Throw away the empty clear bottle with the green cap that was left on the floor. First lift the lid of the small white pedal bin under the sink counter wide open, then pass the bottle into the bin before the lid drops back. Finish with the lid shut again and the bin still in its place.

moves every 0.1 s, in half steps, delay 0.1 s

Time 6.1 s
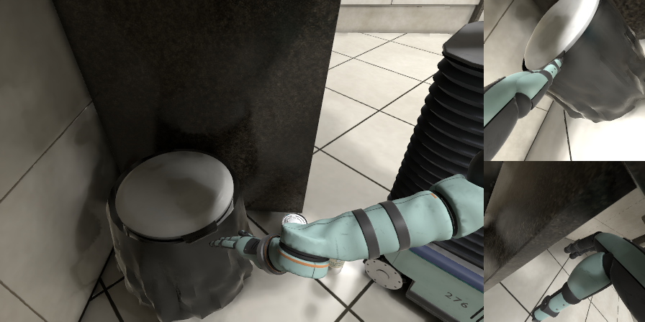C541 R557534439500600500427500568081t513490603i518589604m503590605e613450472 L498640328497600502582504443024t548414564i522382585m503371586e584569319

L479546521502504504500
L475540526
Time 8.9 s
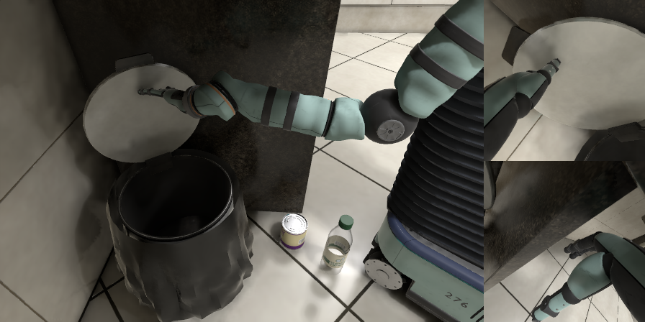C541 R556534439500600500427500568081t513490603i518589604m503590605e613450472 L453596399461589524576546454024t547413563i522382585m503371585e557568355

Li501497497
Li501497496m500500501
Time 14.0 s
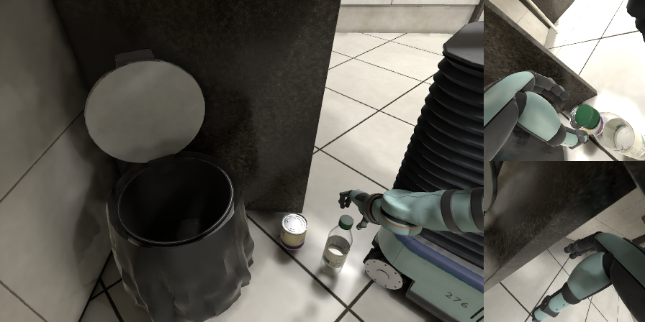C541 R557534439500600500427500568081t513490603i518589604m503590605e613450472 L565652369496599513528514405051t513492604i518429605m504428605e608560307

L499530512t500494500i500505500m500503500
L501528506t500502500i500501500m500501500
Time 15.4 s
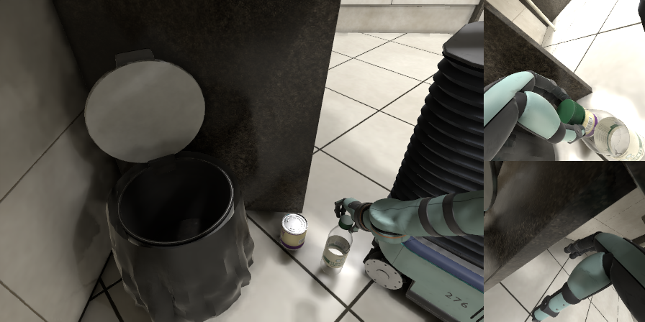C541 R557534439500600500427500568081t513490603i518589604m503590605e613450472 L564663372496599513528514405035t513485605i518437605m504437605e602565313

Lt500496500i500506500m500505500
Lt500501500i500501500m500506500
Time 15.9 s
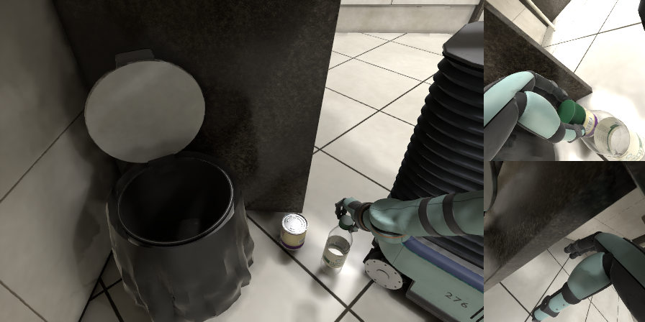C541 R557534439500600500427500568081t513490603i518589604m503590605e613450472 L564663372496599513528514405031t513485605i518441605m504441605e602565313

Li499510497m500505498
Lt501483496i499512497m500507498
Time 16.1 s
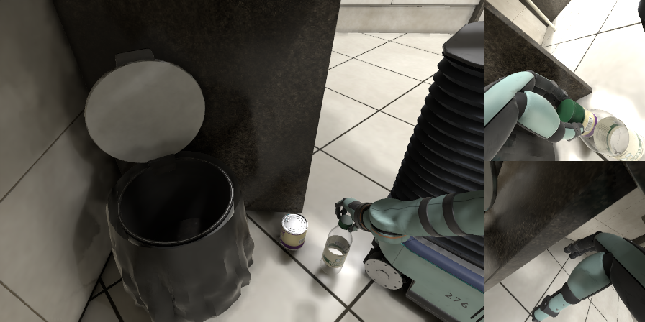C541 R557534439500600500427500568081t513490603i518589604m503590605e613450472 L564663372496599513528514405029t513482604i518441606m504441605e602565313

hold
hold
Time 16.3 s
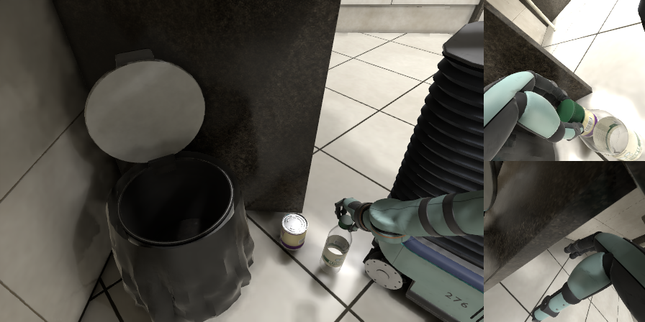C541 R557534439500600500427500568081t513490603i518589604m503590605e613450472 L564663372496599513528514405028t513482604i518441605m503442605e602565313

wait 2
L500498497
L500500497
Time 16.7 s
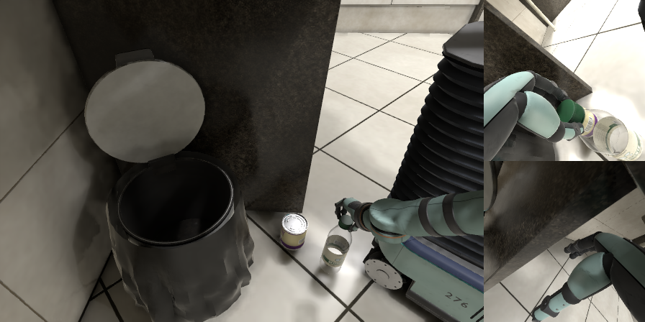C541 R557534439500600500427500568081t513490603i518589604m503590605e613450472 L564663372496599513528514405028t513482604i518442605m503442605e602565313

hold
hold
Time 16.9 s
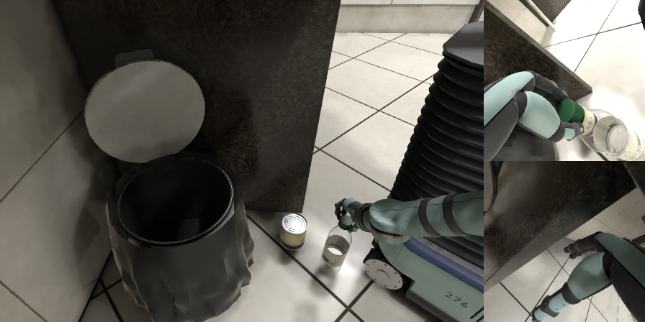C541 R557534439500600500427500568081t513490603i518589604m503590605e613450472 L564663372496599513528514405028t513482604i518442605m503442605e602565313

L500488500
L498474499
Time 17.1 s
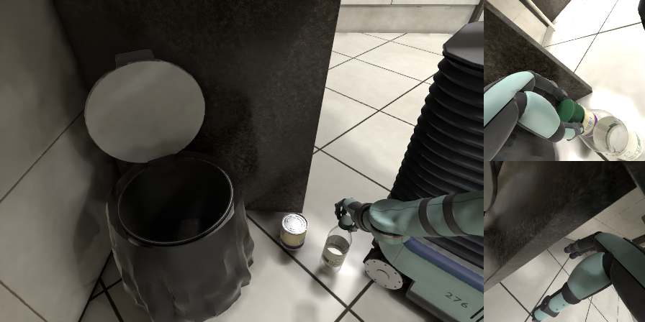C541 R557534439500600500427500568081t513490603i518589604m503590605e613450472 L564663372496599513528514405028t513482604i518442605m503442605e602565313

L494454498500498500500
L487434500500496500500
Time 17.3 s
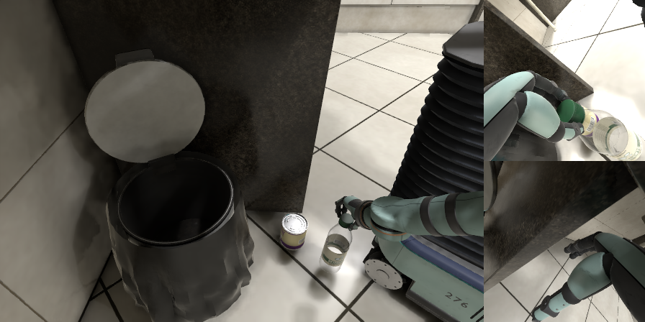C541 R556534439500600500427500568081t513490603i518589604m503590605e613450472 L564660372496599513529514405028t513482604i518442605m503442605e601564310

L478420503501492498500e503472460
L465412506503486500500e547484491
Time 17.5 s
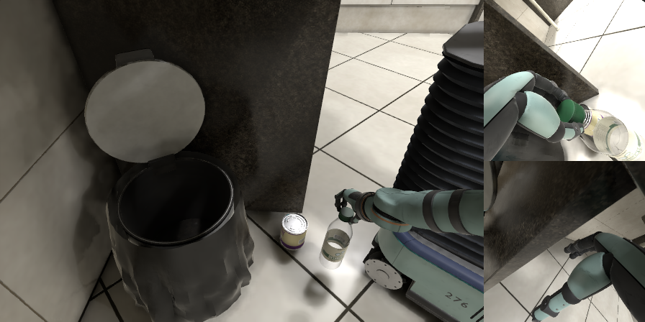C541 R557534438500600500427500568081t513490603i518589604m503590605e613450472 L562652372496599513530513406028t513482604i518442605m503442605e598560303

L452410504502482501500e562492512
L446410502500478500500e545496514
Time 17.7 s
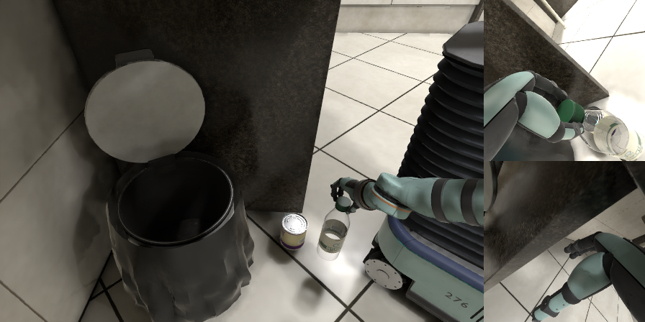C541 R557534439500600500427500568081t513490603i518589604m503590605e613450472 L557642372495599513536514408028t513482604i518442605m503442605e604558302

L447414500500478500500e517496501
L452424501500480500500e504498498
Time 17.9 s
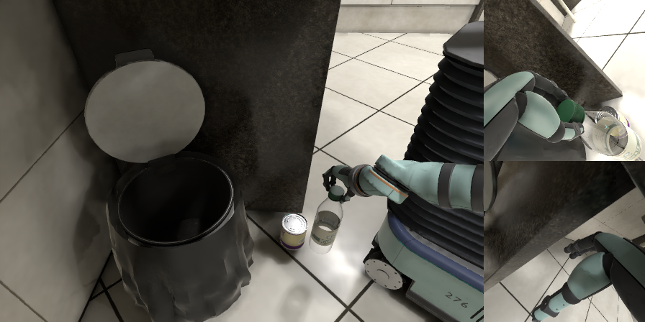C541 R557534439500600500427500568081t513490603i518589604m503590605e613450472 L551632372495599513543514411028t513482604i518442605m503442605e609557303

L460440502500484500500e505504506
L474456501500488500500e501502506
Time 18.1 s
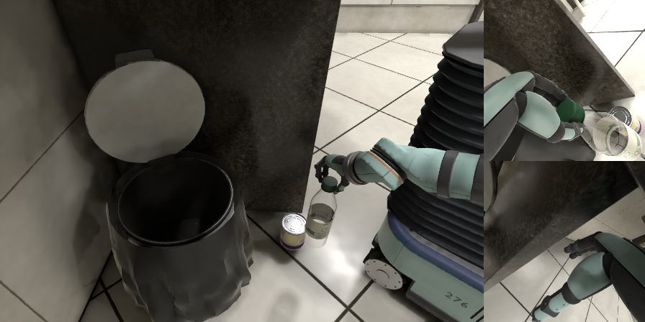C541 R556534439500600500427500568081t513490603i518589604m503590605e613450472 L546625373494599512550513414028t513482604i518442605m503442605e610557302

L489476502e497502500
Le497502500
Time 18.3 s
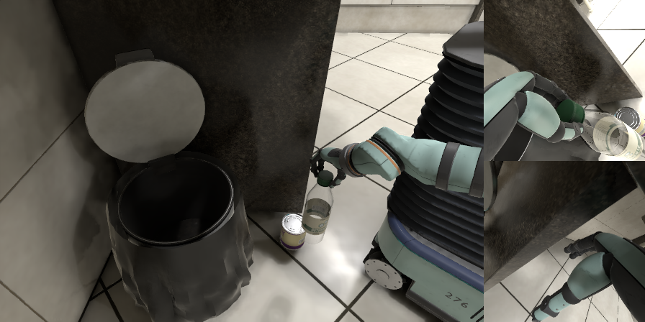C541 R557534439500600500427500568081t513490603i518589604m503590605e613450472 L543621373494599512553513416028t513482604i518442605m503442605e610557303

L500498500
hold
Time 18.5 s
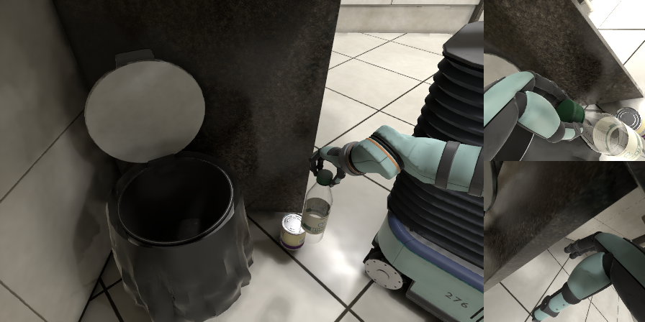C541 R557534439500600500427500568081t513490603i518589604m503590605e613450472 L543621373494599512553513416028t513482604i518442605m503442605e610557303

L500494500500498503500
L492484501500496503500
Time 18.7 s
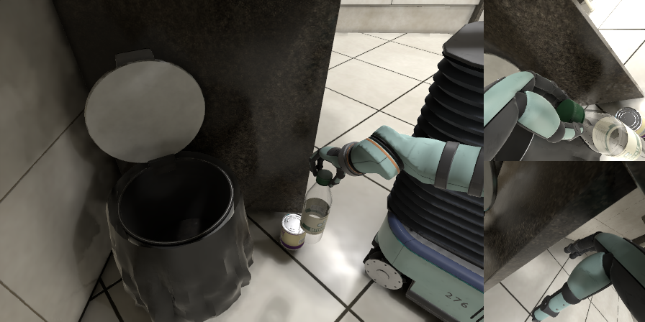C541 R557534439500600500427500568081t513490603i518589604m503590605e613450472 L543621373493599512553514416028t513482604i518442605m503442605e609557303

L480470503503494502500
L464450505505488504500e478504496
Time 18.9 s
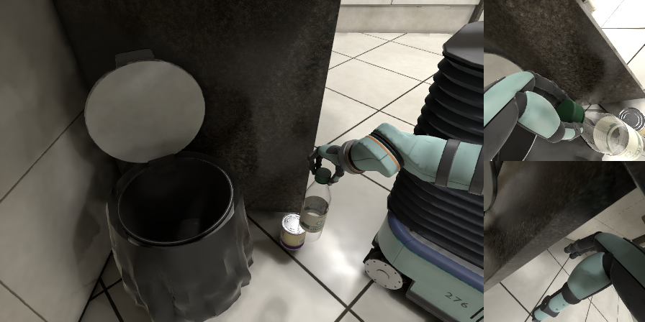C541 R557534439500600500427500568081t513490603i518589604m503590605e613450472 L541619373492599512554514417028t513482604i518442605m503442605e610557303

L447430507506484505500
L437418507506482505500
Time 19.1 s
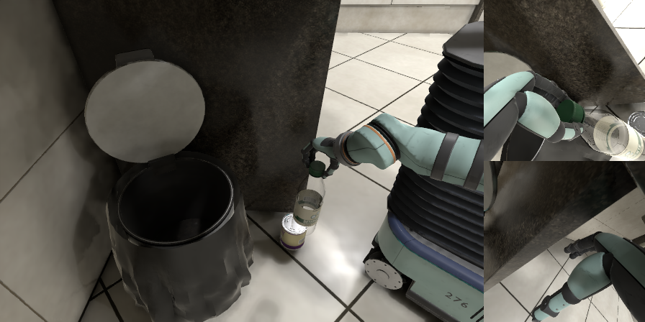C541 R557534439500600500427500568081t513490603i518589604m503590605e613450472 L536613374490599514558517421028t513482604i518442605m503442605e608557303

L436414509505480506500
L434414510507478508500
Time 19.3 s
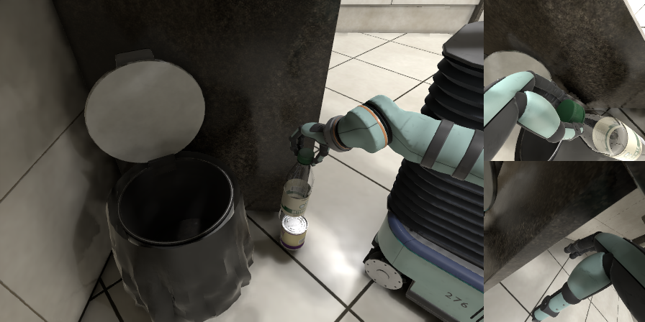C541 R557534439500600500427500568081t513490603i518589604m503590605e613450472 L529604374488598515564520425028t513482604i518442605m503442605e606559304

L433414509507478508500
L434418507506480509500e456530542
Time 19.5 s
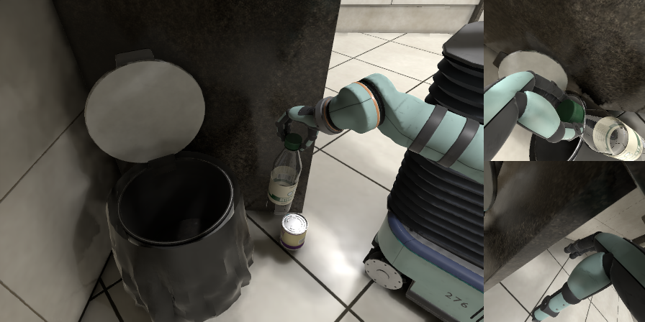C541 R557534439500600500427500568081t513490603i518589604m503590605e613450472 L521594376484597517569523432028t513482604i518442605m503442605e603562307

L431422508504480508500
L424436505504480505500
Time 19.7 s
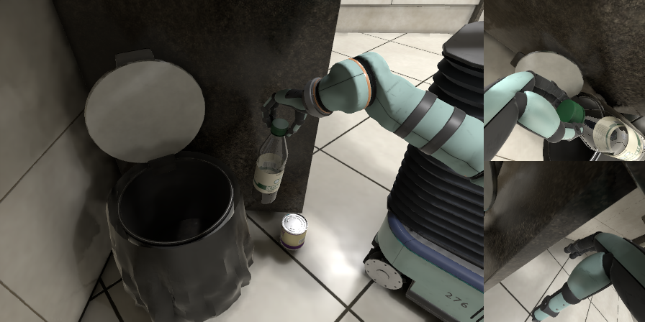C541 R557534439500600500427500568081t513490603i518589604m503590605e613450472 L513586376480596517573526437028t513482604i518442605m503442605e598565311

L416450501504482505500
L408468498502484504500
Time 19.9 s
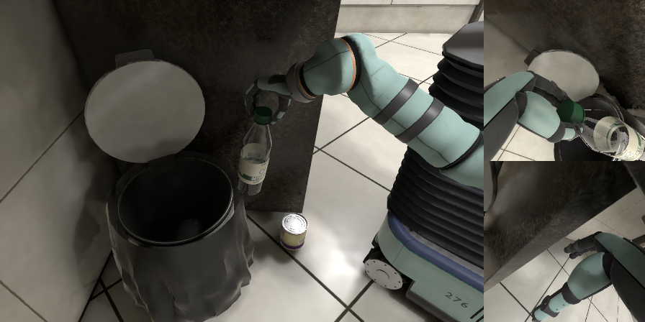C541 R557534439500600500427500568081t513490603i518589604m503590605e613450472 L504579377477596517577528443028t513482604i518442605m503442605e590567315

L400482496500484503500
L401498495499484502500
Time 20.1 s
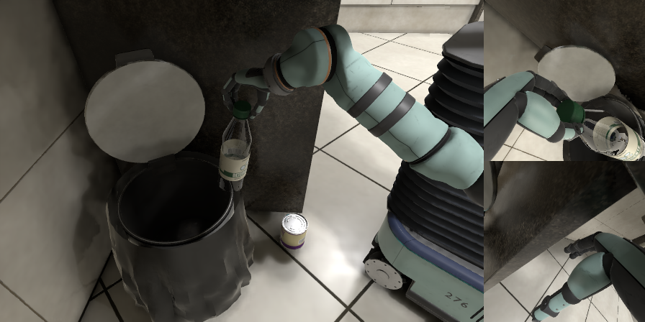C541 R557534439500600500427500568081t513490603i518589604m503590605e613450472 L493577377476596516581529449028t513482604i518442605m503442605e581568318

L411512495497484500500
L427534497497484498500
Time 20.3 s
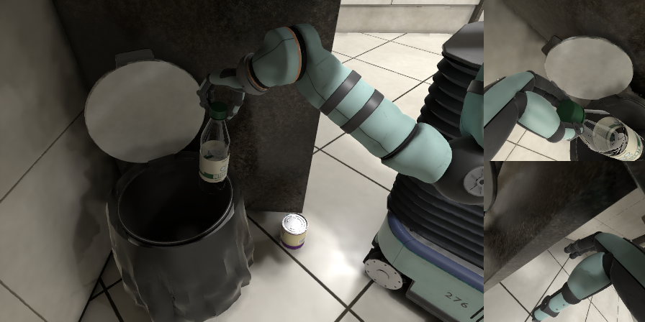C541 R556534439500600500427500568081t513490603i518589604m503590605e613450472 L482577376475596514584529454028t513482604i518442605m503442605e572568322

L446558499496484495500
L466580499495486494500e488508542
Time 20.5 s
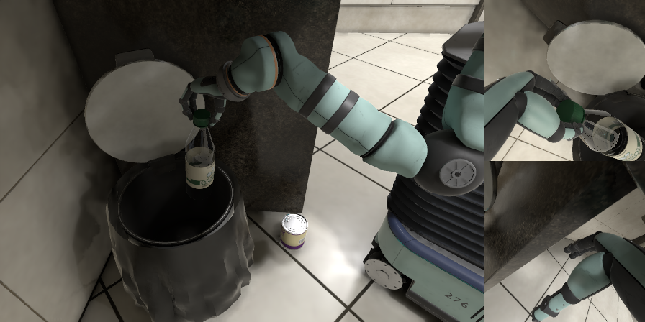C541 R557534439500600500427500568081t513490603i518589604m503590605e613450472 L474582376476596512587527459028t513482604i518442605m503442605e567568326

L482596501493490492500e499508537
L493606502495494494500
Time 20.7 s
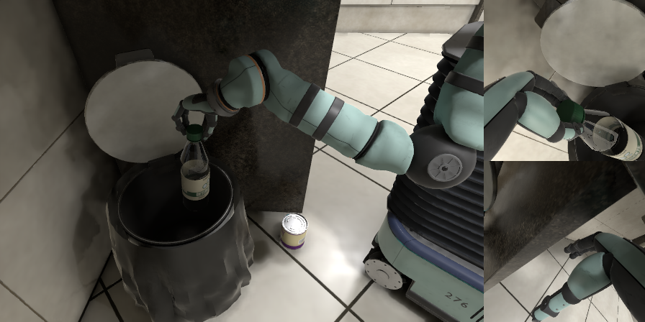C541 R557534439500600500427500568081t513490603i518589604m503590605e613450472 L471592376479597509590523463028t513482604i518442605m503442605e565569330

L499608502496496495500
L502608501498498496500
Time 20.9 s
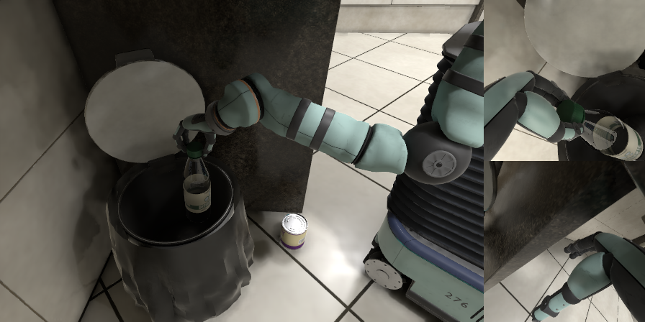C541 R557534439500600500427500568081t513490603i518589604m503590605e613450472 L470604376481598507591520464028t513482604i518442605m503442605e566570332

L503606500498500496500
L504606498
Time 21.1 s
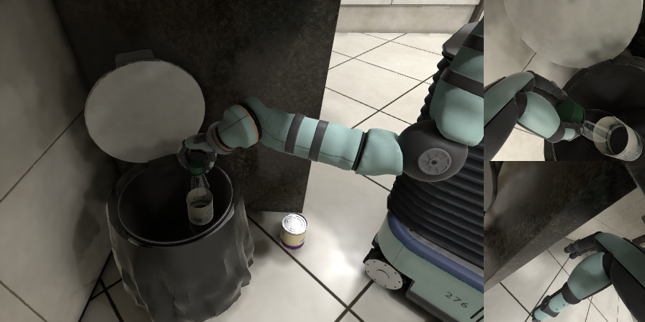C541 R557534439500600500427500568081t513490603i518589604m503590605e613450472 L470616376483598507592518465028t513482604i518442605m503442605e565570334

L504606498497500498500
L504600501497500498500
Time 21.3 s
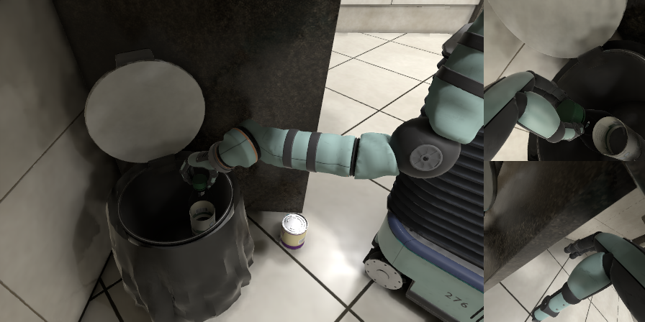C541 R557534439500600500427500568081t513490603i518589604m503590605e613450472 L470629376484599506592517465028t513482604i518442605m503442605e564570336

L503594502500500497500
L502578501500502497500
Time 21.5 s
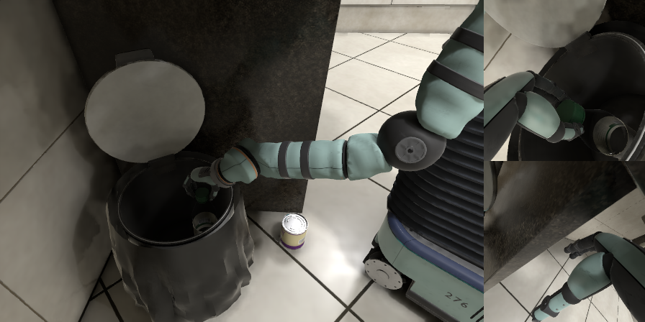C541 R557534439500600500427500568081t513490603i518589604m503590605e613450472 L470641376485599505592516464028t513482604i518442605m503442605e560569339

L504562501
L506542502
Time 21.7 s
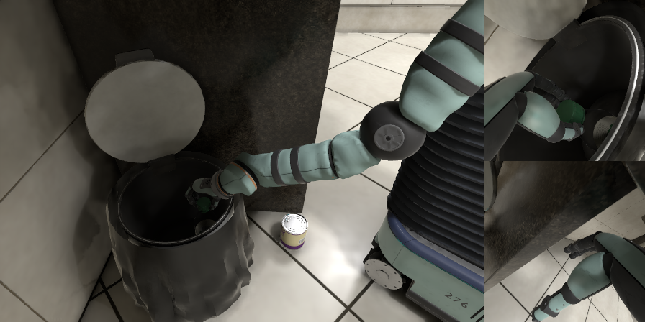C541 R556534439500600500427500568081t513490603i518589604m503590605e613450472 L470649376486599505592515464028t513482604i518442605m503442605e554567342

L502522497t501487497i500508498m500504499
L500504493498498499500t500496499i500503499m500501499
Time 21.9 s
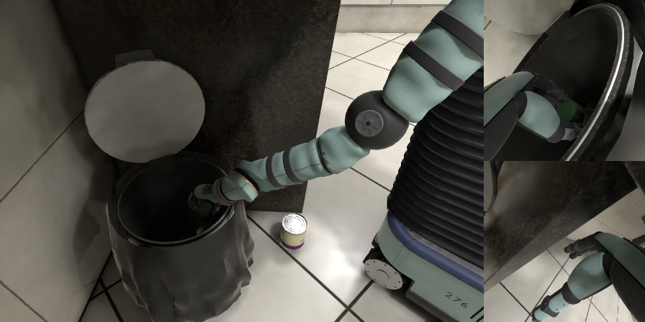C541 R557534439500600500427500568081t513490603i518589604m503590605e613450472 L470654377486599505592515464028t513482604i518442605m503442605e548564346

L502494494t500501500i500499500m500499500
L504494498500500500500t500501500i500499500m500499500
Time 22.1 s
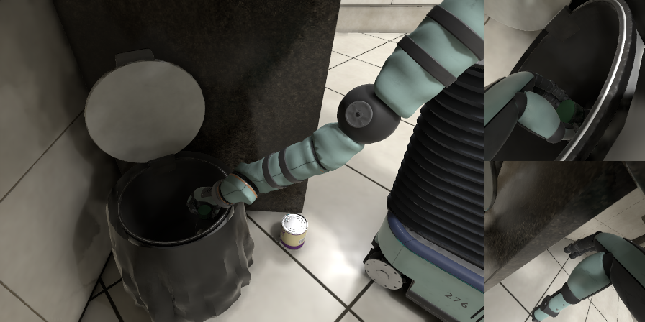C541 R556534439500600500427500568081t513490603i518589604m503590605e613450472 L470655376486599505592514464030t513483604i518441605m503441605e545562348

Lt500501500i500498500m500498500
Lt500502500i500498500m500498500
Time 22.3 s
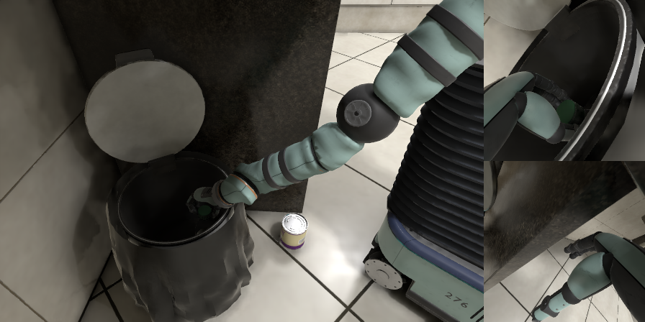C541 R557534438500600500427500568081t513490603i518589604m503590605e613450472 L469655376486599505592515464032t513485605i518440605m503440605e545562348

Lt500505500i500494500m500494500
Lt500503500i500495500
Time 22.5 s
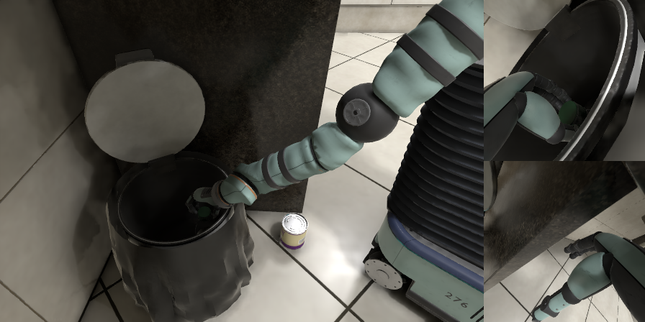C541 R557534439500600500427500568081t513490603i518589604m503590605e613450472 L469655376486599505592515464035t513486605i518438605m503439605e545562348

Lt500501500
L504492501
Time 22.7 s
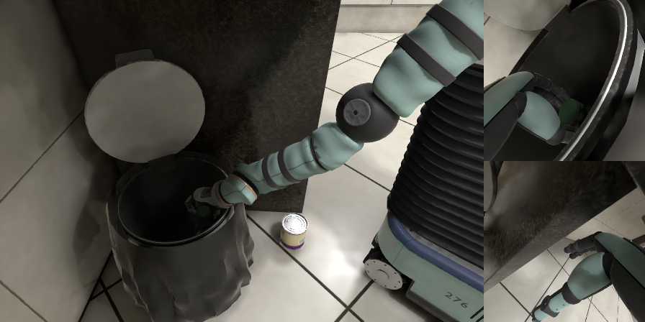C541 R557534439500600500427500568081t513490603i518589604m503590605e613450472 L470655376486599505592515464041t513488605i518434605m503435605e545562348

hold
hold
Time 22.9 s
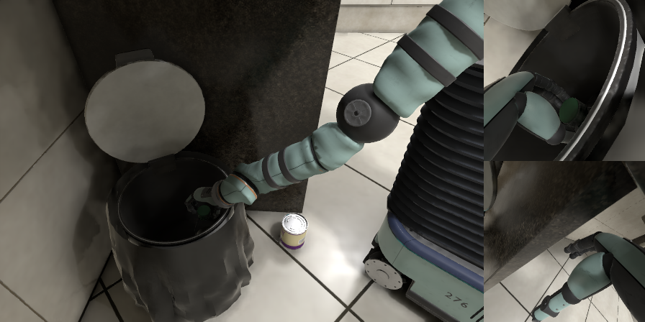C541 R557534439500600500427500568081t513490603i518589604m503590605e613450472 L470655376486599505592514464041t513488605i518434605m503434605e545562348

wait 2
L505480504t500505500i500495500m500495500
L504462505500500503500t500509500i500490500m500490500
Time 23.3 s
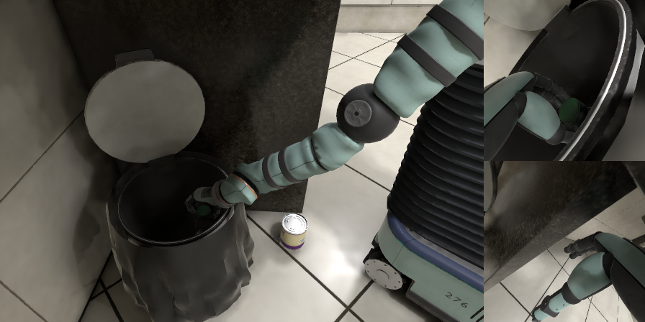C541 R557534439500600500427500568081t513490603i518589604m503590605e613450472 L470655376486599505592514464041t513488605i518434605m503434605e545562348

L498438503502500507500i500492500
L495418504504502508500t500501500i500499500m500499500
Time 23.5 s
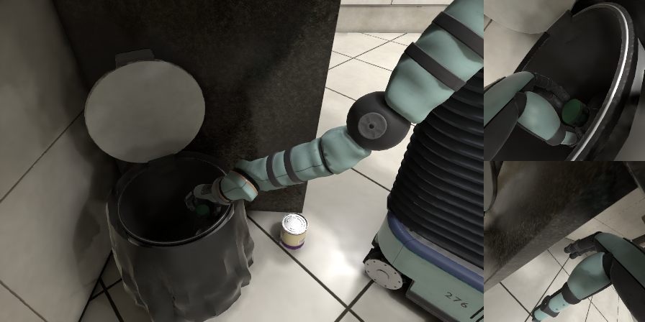C541 R557534439500600500427500568081t513490603i518589604m503590605e613450472 L470651376486599505592515464050t513492605i518429606m503429605e551565345

L494406505504502508500t500504500i500497500m500497500
L490400510504504511500t500509500i500492500m500492500
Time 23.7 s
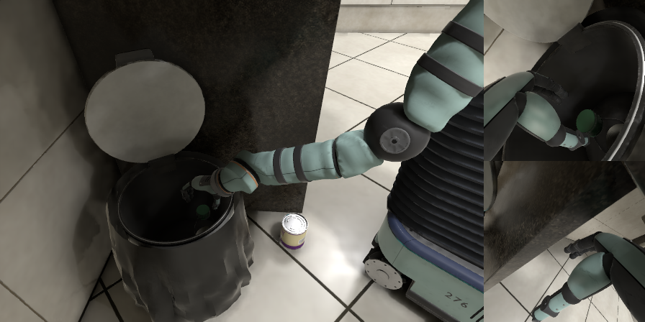C541 R557534439500600500427500568081t513490603i518589604m503590605e613450472 L469643377483598506591518464057t512495605i518426605m503426605e557568342

L486398512506506512500t500514499i500489500m500486500
L486396515507508513500t500512498i500491499m500488499
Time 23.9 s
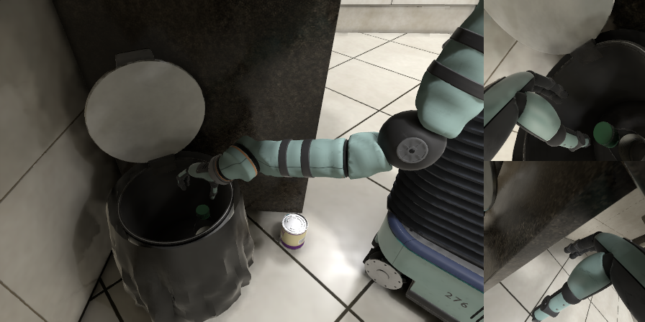C541 R557534439500600500427500568081t513490603i518589604m503590605e613450472 L467632377479598508590522463064t512499605i518422606m503423606e561569339

L486396515507510513500i500493499m500493500
L486396515507510513500
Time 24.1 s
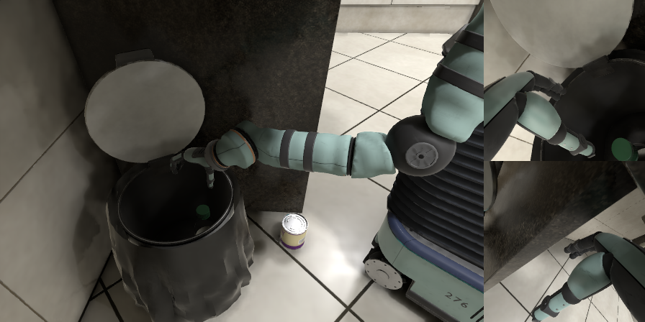C541 R557534439500600500427500568081t513490603i518589604m503590605e613450472 L466621379475596511588527461081t512508604i518415605m503414605e563569336

L483396515506510515500
L485396513506510515500e483490487
